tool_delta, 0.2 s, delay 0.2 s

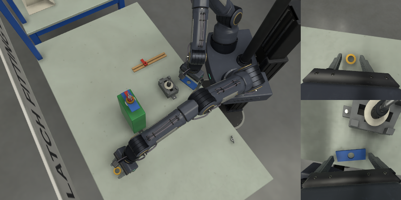R 222 1132 629, 0 100 0, -74 0 68, 110. L -145 1120 152, -48 82 -32, -56 0 83, 56. Base. Camera 1158, 1 91 41, 100 -1 0

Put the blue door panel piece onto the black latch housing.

R499500514501500500500 L500500500 B500500500
